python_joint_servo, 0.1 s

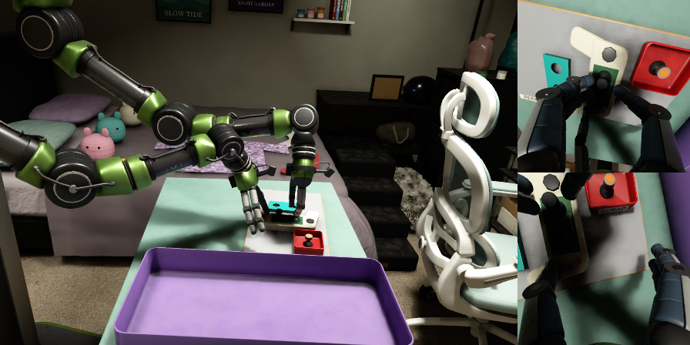R joints -40 42 61 13 -68 114, 652 213 859, 44 -15 -89, 5 -98 18, 126, tips 0 -75 145, 12 74 147, -12 74 147. L joints 8 50 52 33 -97 102, 736 272 875, -5 11 -99, 25 -96 -12, 26, tips 0 22 145, 12 -21 146, -12 -21 147. Torso joints 543. Base. Camera 829 -690 1399, -19 89 -41, 97 23 5
right.servo_j([-0.694, 0.727, 1.072, 0.221, -1.188, 1.997])
right.gripper.move(0.126)
right.move_thumb(0.000, -0.075, 0.145)
right.move_index(0.012, 0.074, 0.147)
right.move_middle(-0.012, 0.074, 0.147)
left.servo_j([0.144, 0.870, 0.909, 0.580, -1.696, 1.785])
left.gripper.move(0.026)
left.move_thumb(0.000, 0.022, 0.145)
left.move_index(0.012, -0.021, 0.146)
left.move_middle(-0.012, -0.021, 0.147)
torso.move(0.543)
base.move(0.000, 0.000, 0.000)

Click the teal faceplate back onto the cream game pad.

right.servo_j([-0.704, 0.744, 1.021, 0.183, -1.179, 2.011])
right.move_thumb(0.000, -0.076, 0.145)
left.servo_j([0.145, 0.877, 0.896, 0.580, -1.694, 1.783])
